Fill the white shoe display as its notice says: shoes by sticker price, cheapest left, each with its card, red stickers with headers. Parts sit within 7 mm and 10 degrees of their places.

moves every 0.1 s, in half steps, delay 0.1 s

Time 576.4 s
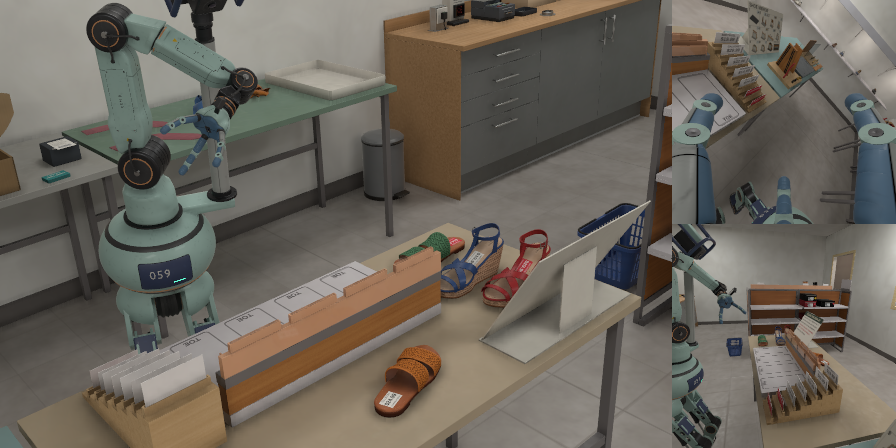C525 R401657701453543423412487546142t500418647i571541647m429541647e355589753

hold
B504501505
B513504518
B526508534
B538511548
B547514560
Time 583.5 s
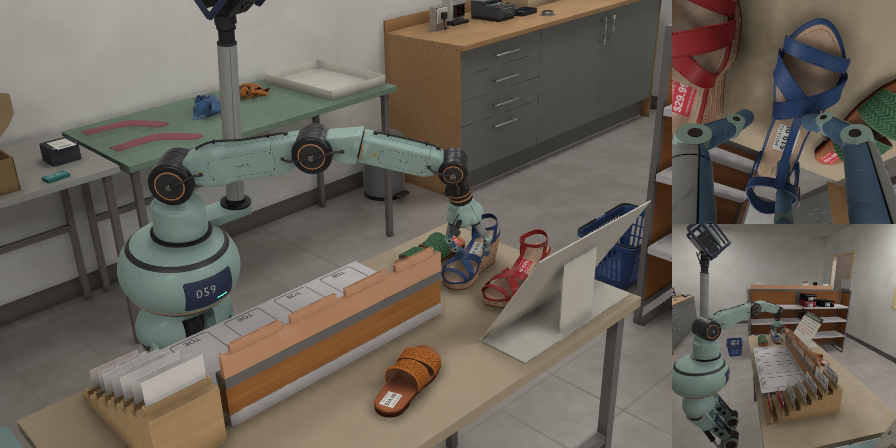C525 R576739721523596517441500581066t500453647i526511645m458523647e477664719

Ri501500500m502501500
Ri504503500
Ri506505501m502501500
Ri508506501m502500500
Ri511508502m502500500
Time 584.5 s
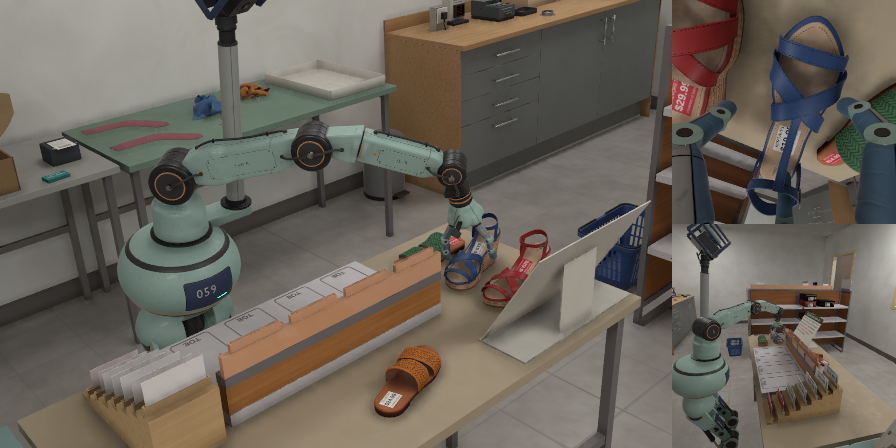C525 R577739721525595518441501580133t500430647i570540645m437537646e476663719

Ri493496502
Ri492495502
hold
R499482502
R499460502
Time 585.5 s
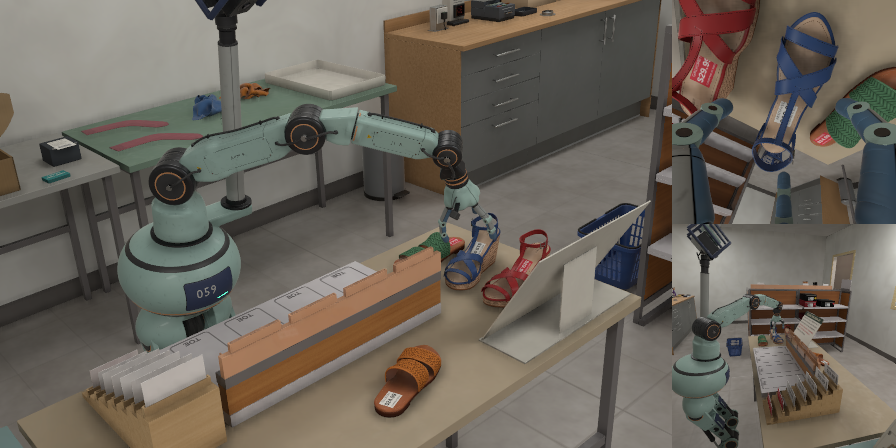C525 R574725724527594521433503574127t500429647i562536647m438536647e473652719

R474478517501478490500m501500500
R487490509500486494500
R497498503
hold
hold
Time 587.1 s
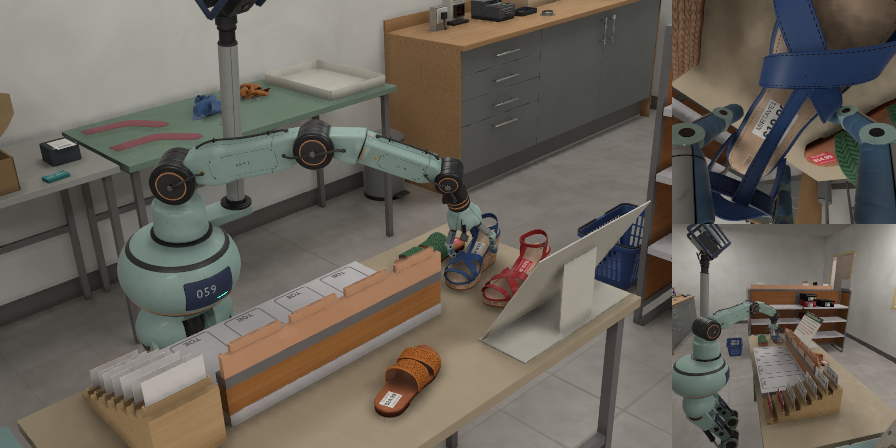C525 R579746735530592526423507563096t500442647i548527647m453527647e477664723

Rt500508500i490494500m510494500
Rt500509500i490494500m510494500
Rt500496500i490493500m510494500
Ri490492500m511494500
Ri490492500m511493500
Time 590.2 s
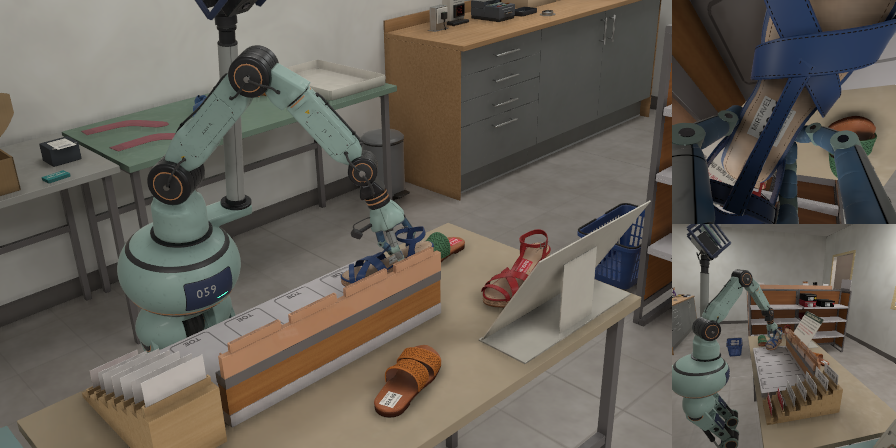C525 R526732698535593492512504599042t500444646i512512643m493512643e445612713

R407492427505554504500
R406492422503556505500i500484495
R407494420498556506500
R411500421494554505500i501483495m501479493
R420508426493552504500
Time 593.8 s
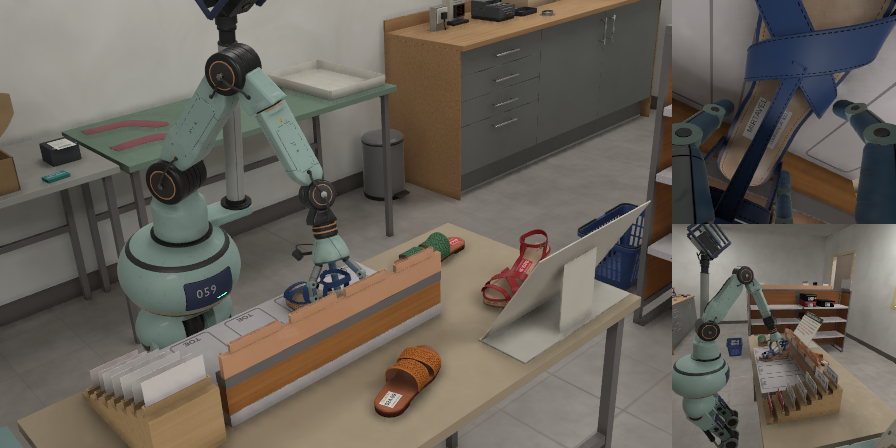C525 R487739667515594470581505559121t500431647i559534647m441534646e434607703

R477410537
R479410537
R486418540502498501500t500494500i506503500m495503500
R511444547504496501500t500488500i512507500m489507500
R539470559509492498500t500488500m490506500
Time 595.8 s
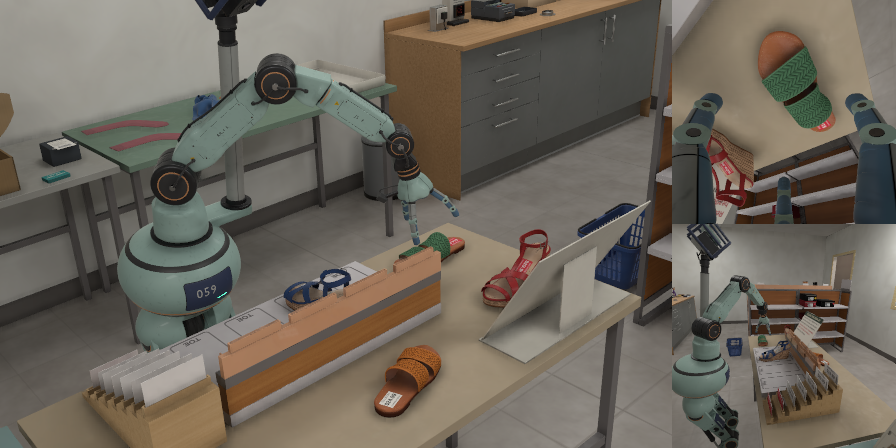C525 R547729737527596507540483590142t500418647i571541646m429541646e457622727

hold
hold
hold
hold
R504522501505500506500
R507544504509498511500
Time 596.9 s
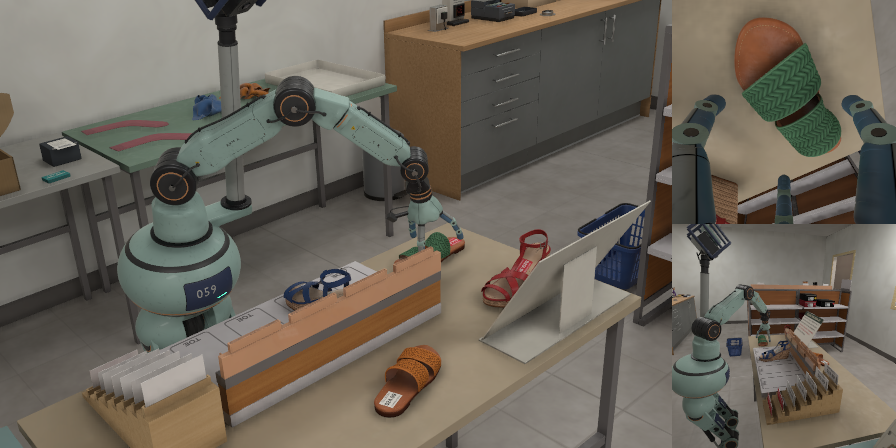C525 R551746740518597514540480589139t500422647i567539647m433539647e468637727

R503526503t500504501i493496502m507496502
R501512502t500502500i499499500m501499500
Rt500506501i490494502m510494502
Rt500499499i502501499m498501499
Rt500498499
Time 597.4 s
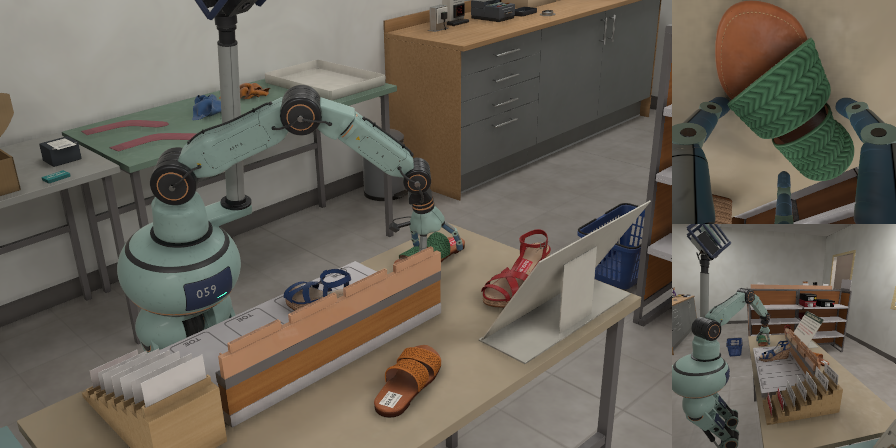C525 R552753741518597514540480589126t500427648i561535648m439535648e470642728

hold
Rm497502499
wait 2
Rt500514500i490494500m510494500
hold
Ri490494500m510494500
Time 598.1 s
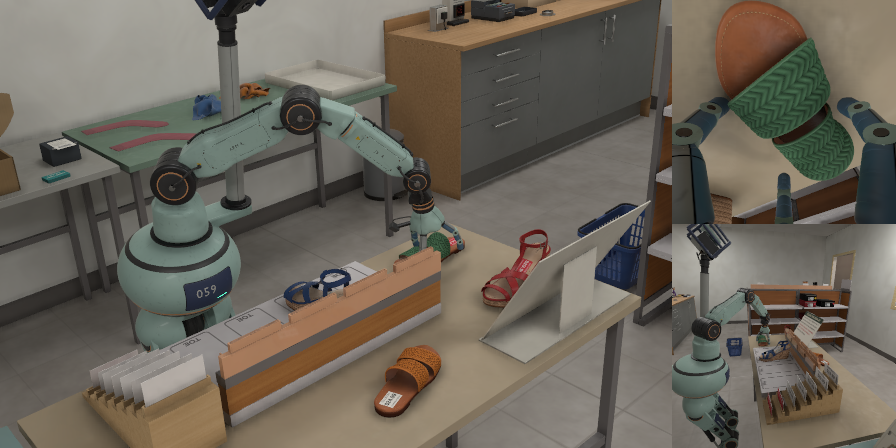C525 R552753741518597514540480589126t500429647i562535647m438536647e470642728

Rt500495500i501501500m510494500
Rt500492500i502501500m510494500
Rm510494500
Rm510494500
Rm510494500
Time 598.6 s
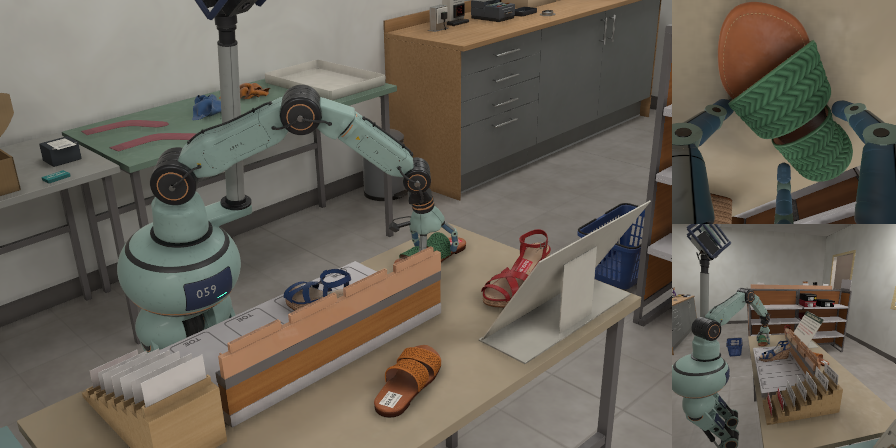C525 R552753741518597514540480589110t500429647i558534647m456525647e470642728

Rm510494500
Rm511494500
Rt500502500i500499500m504498500
Rt500516500i488493501m509495497
Rt500525500i476486500m519490493
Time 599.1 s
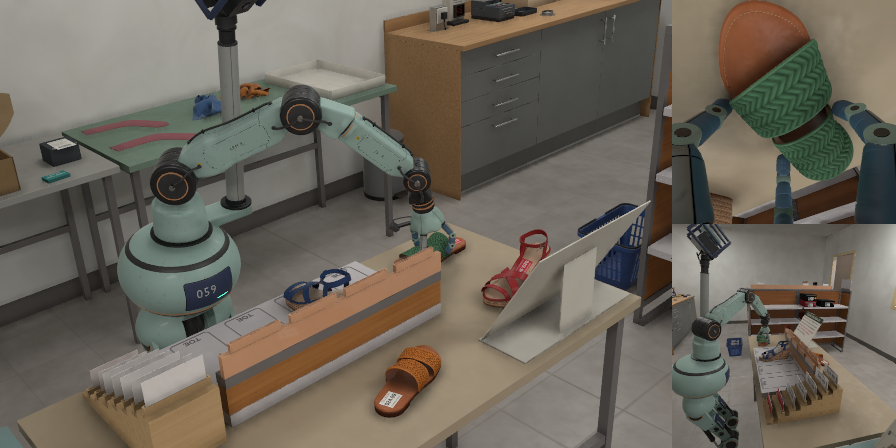C525 R552753741518597514540480589102t500429647i558534647m466518647e470642728

Rt500528499i467481498m526486489
Rt500520499i467480498m523490491
Ri465478497m520498493
Ri469477498m518505496
Ri470477498m518506495
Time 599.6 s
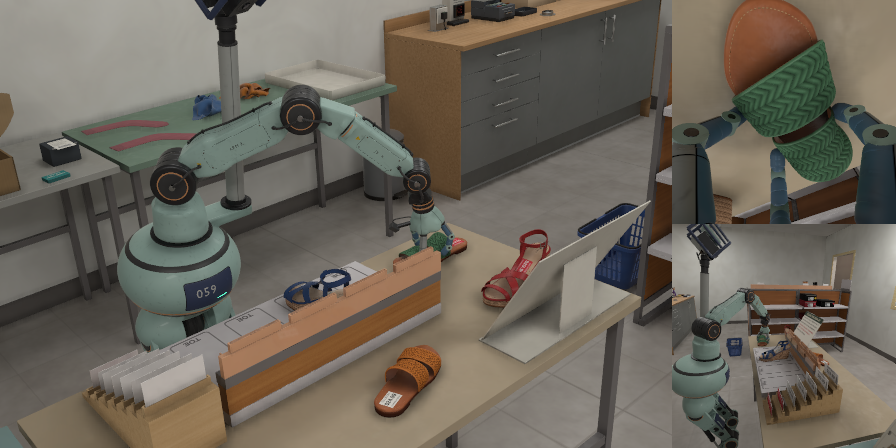C525 R552753741518597514540480589081t500447647i555535647m474506643e470642728

Ri471477498m519507495
Ri471476498m519508495
R500500500m519509495
R497488497500502500500
R492466493498508499500t500511499i469475498m519509495
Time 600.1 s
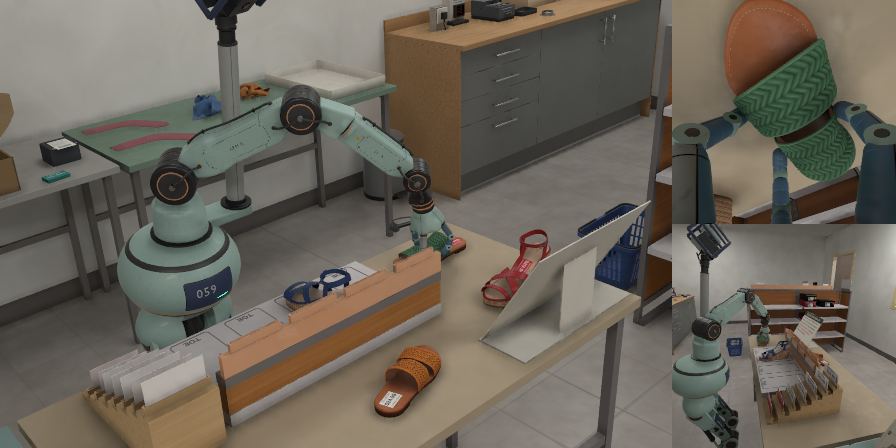C525 R552753741518597514540480589081t500449647i558535646m476509643e470642728

R477454481499520496500
R453454463498538493500i468476498m518509495
R438462450500550494500
R430470446502554492500t501509499m517510495
R429478446504554495500
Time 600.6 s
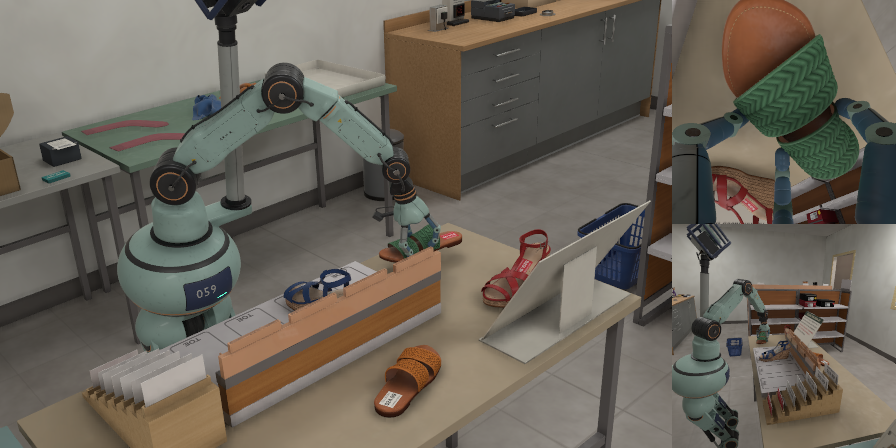C525 R541742732527596506565478572081t500450647i561534646m478511643e461627725

R429480444505556497500t501509499i465478499m515509496
R430484442507556498500
R429488444506556500500
R427490443506556502500t501508500
R428490441505556504500t501508500i465478499
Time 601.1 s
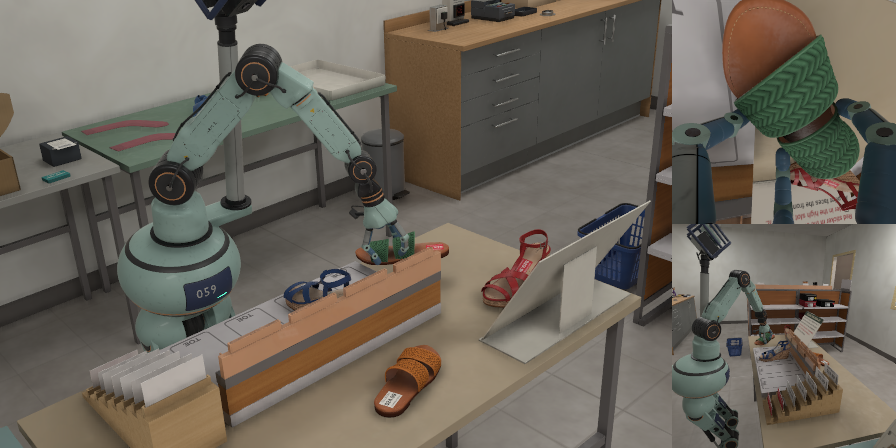C525 R519738714529595494593473523081t500450647i561535646m478511644e445611719

R430492442505556504500t501508499m514509496
R431496444505556506500t501508499
R434500447502554509500t502507499
R436504448497554510500t502507499
R448510456498544508500t502507499
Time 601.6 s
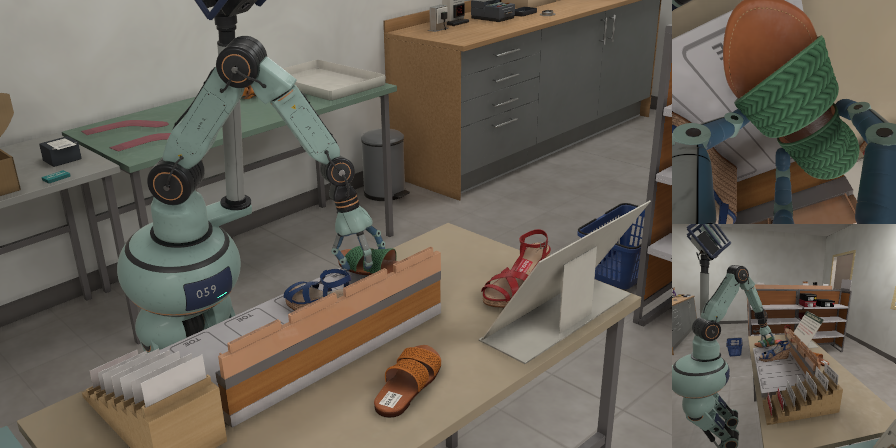C525 R502737700520597485595477477081t500450647i561535646m478511644e439607715

R468516474499528504500t502507500
R485516487497516503500t501507500
Rt502507500i465478499
R500500500t502507499m514508496
Rt502507499
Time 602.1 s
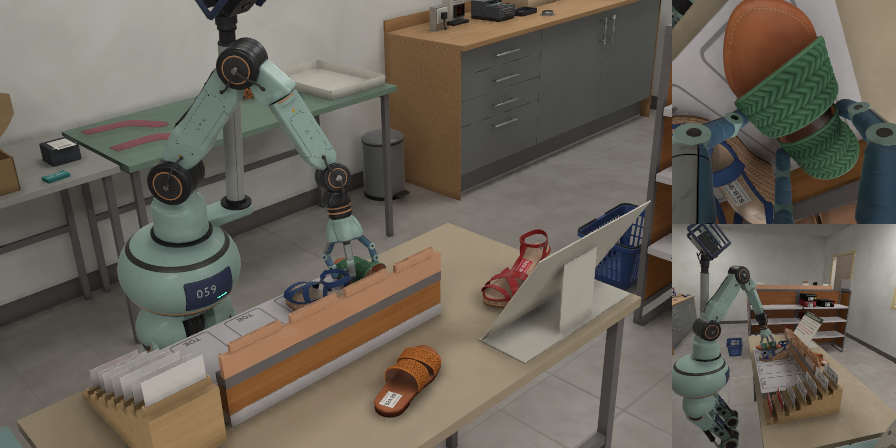C525 R495740695513597480589479460081t500450647i561535646m477511644e439607714

Rt502507499
Rt502507499
Rt502507499
Rt502507499
Rt502507500
R500508500501500498500t502507500
R499520502t502507500
R498526501499502498500t502507499
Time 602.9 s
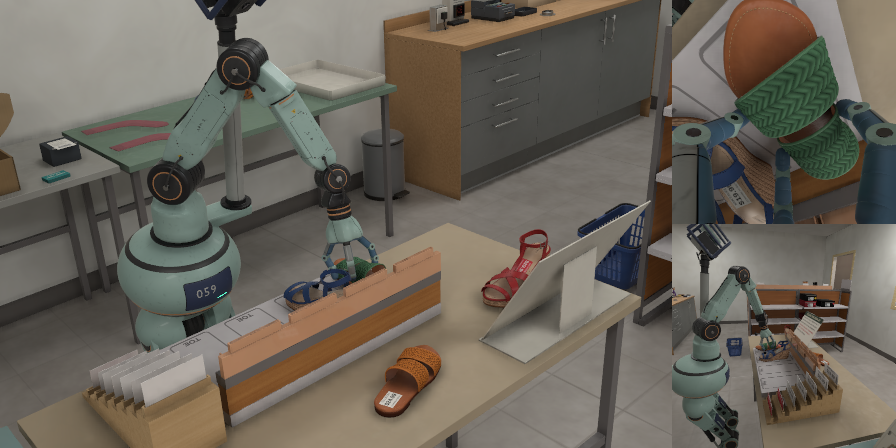C525 R495742695514597480589479460081t500450647i561535646m477511644e440608713

R499522502t502507499
R499514502t501504500i482489502m506501499
R500506500t500500501i500500501m500499500
R500502500t500498500i502501500m498501500
Rt500496500i504501500m497503500
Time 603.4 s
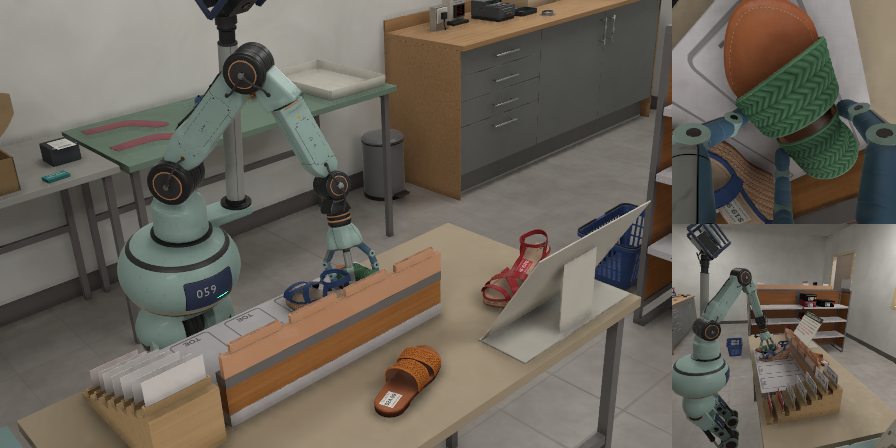C525 R495746695515597479589478459083t500449647i562537646m477511644e442610713

Rt500490499i508504500m485511501
R500500500t500476498i510505500m462524502
Rt500475499i506503500m460524502
Rt500484500i501500501m471518500
Rt500494500
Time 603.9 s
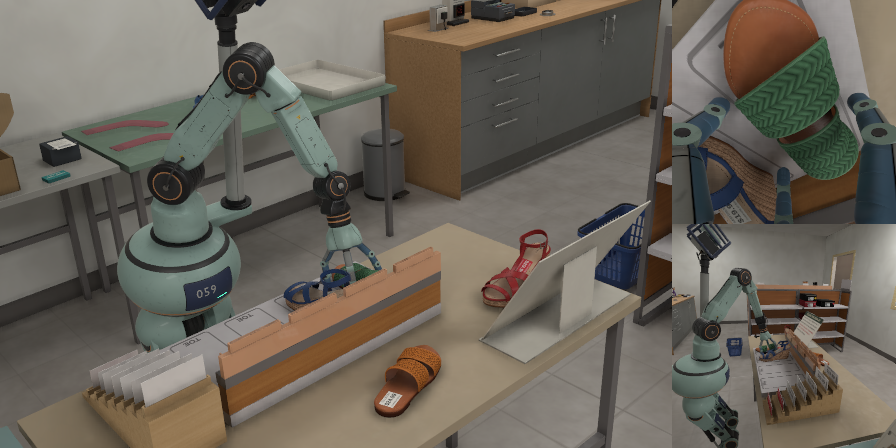C525 R495746695515597479589478459142t500421646i572542646m435537647e442610713

hold
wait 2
Ri498499500
hold
hold
R497476503t500501501
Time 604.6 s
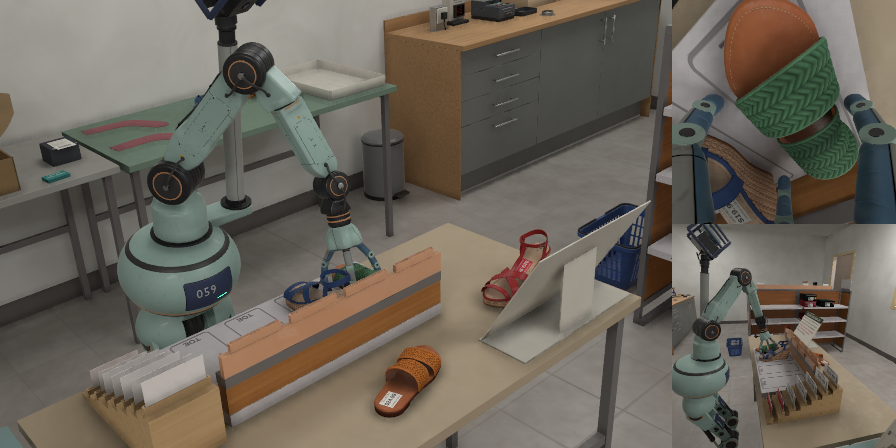C525 R495746695515597479589478459142t500420646i569540647m431540647e442610713

R493448508
R490430512501500498500
R496422513503502497500
R526420512510506488500t500499500
R558426509516508480500
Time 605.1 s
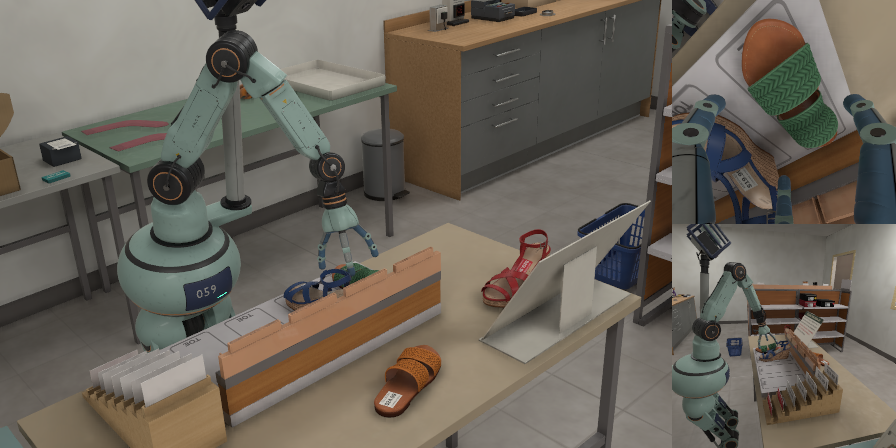C525 R494732697516597480588477458142t500421647i569540647m431540647e431602716

R582432503518514480500
R595434503518518482500
R593442504512516487500
R580450503509512490500
R556466502507508492500
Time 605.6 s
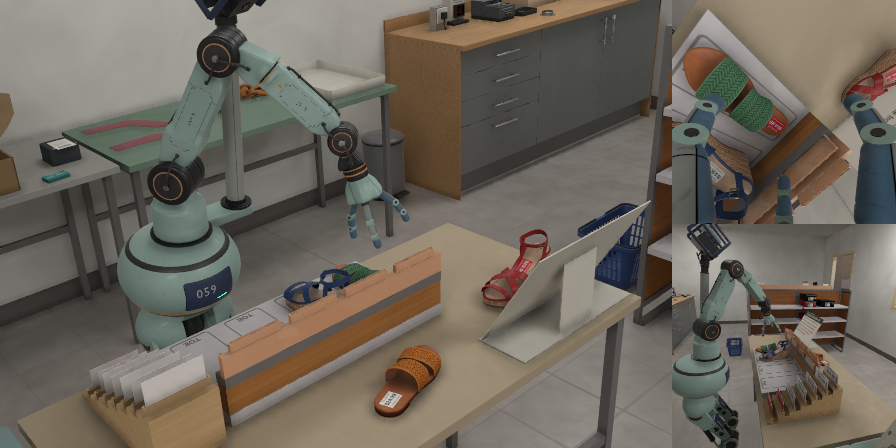C525 R516713699530595491577470444142t500420647i569540647m431540647e429601716

R533480501
R515490500
R504498499501500498500
hold
hold
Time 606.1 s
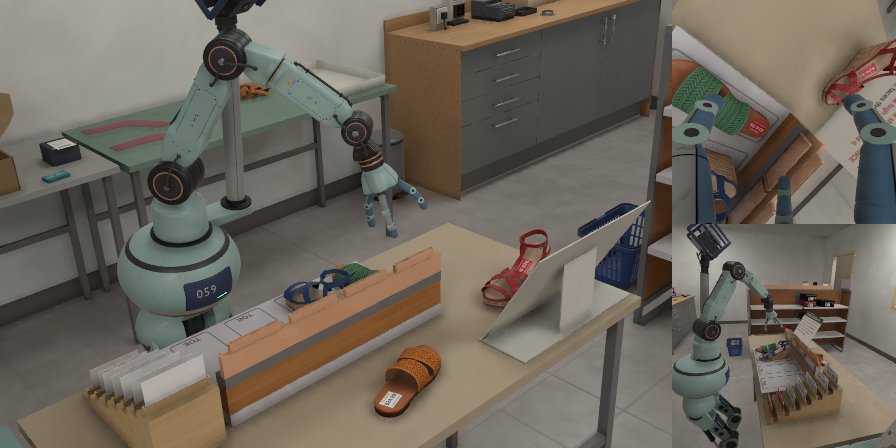C525 R524707700533594493574469440142t500420647i569540647m431540647e431602716

hold
B502503500
B506509499
B510516499
B514521499
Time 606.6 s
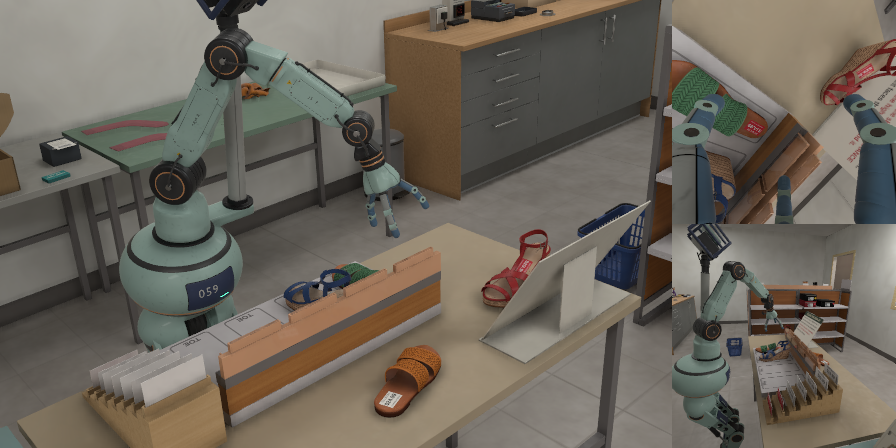C525 R527707700534594493574469440142t500420647i569540647m431540647e433602716

B517526499
B519530498
B521533498
B522533498
B523534498
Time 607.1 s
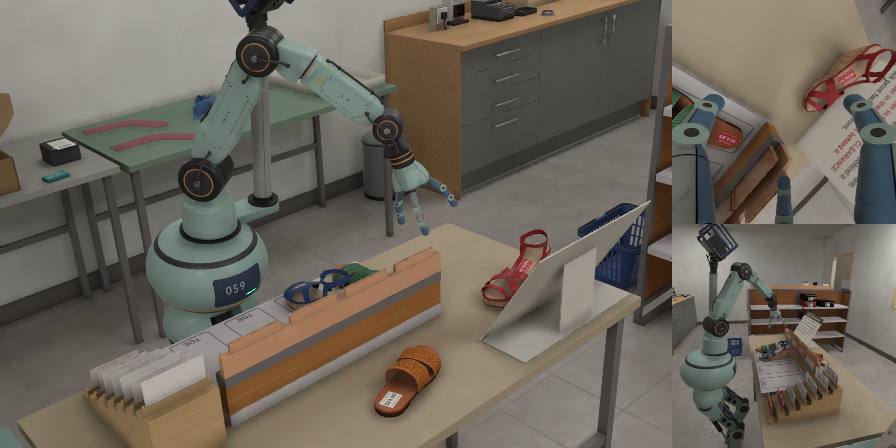C525 R546707701533594492573469440142t500420647i569540647m431540647e450602718

B522533498
B520532498
B518529498
B516524498
B512519499
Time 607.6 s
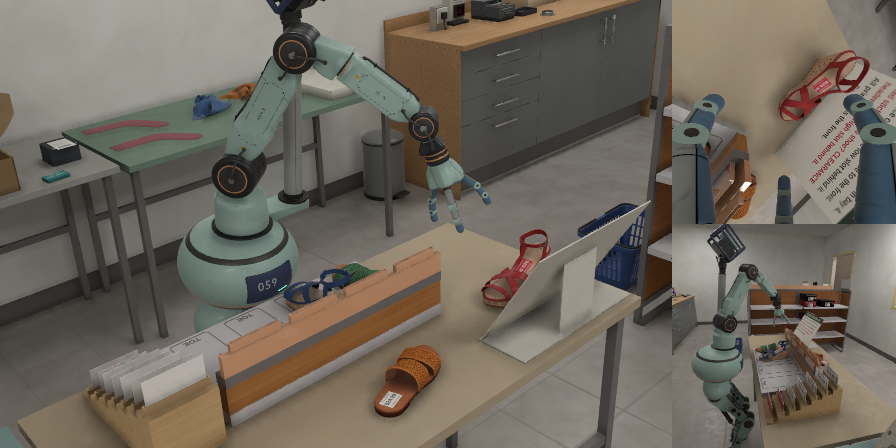C525 R566708703533594492573469439142t500420647i569540647m431540647e471602720

B508513500
B504506500
hold
hold
hold
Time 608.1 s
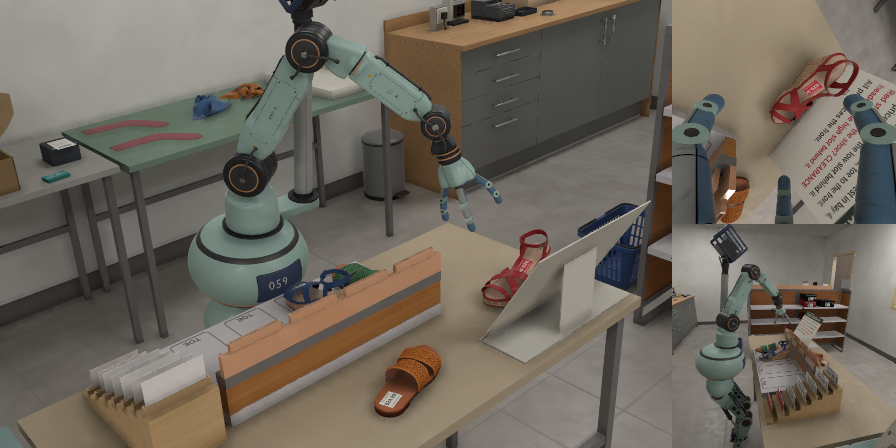C525 R571708703533594492573469439142t500420647i569540647m431540647e479602721

hold
hold
R521506492504500501500t500505500i496498500m504497500
R544510480508502500500
R568518468514506502500i496498500m504498500
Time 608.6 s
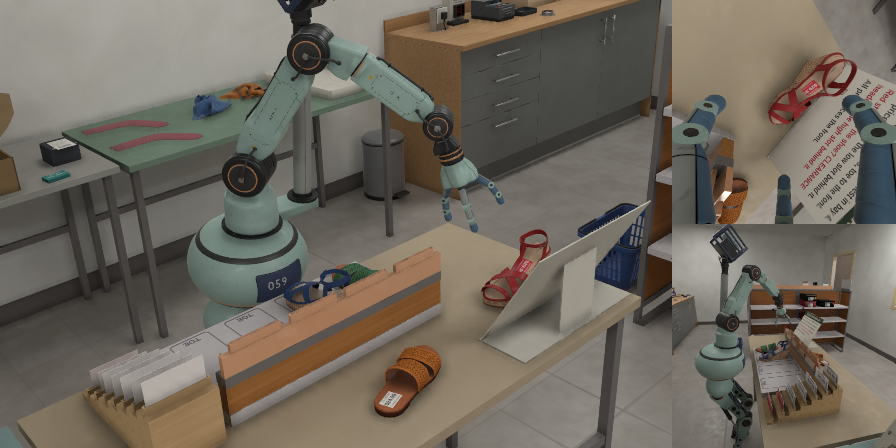C525 R574708702533594494573471438138t500423647i567539647m434538647e480603721

R585522460516510501500t500503500i496498500m504498500
R589526462525510501500i496498500
R583528466530506503500t500503500
R571530473534502506500t500501500i501500500
R553532482533502508500t500505501i492495502m509495502
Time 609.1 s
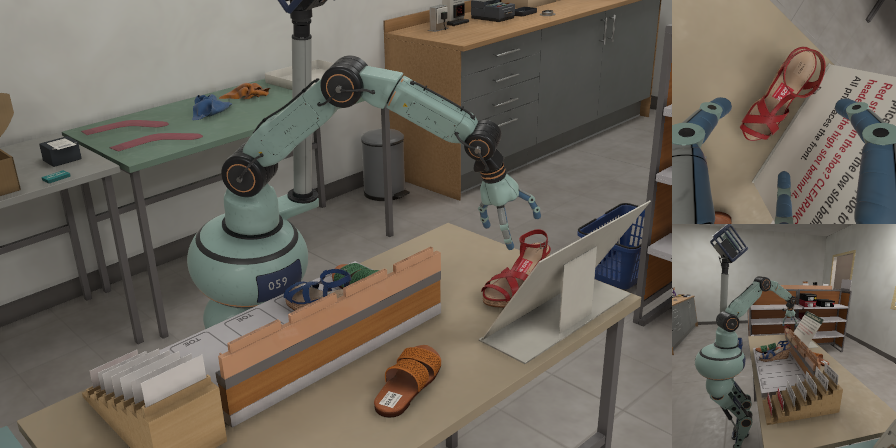C525 R598715692529594516569491428127t500428647i562536647m439535647e503627709

R536528492524502505500t500501500i500500499m500500499
R519522499511500499500t500507501i490494501m509494501
R506512502t500499499i504502499m496502499
Ri504502499
R500500500500500500500
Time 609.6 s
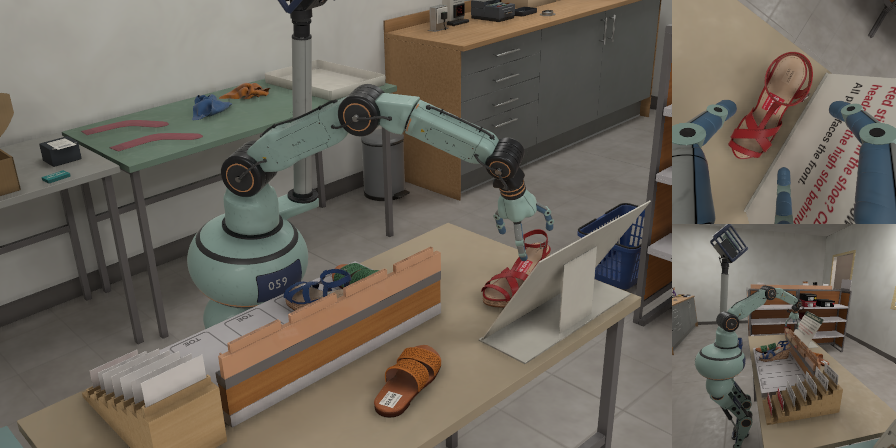C525 R603720692527593526569500428118t500432647i558533648m443533648e508637705

hold
hold
R511526512
R522552523
R527572529
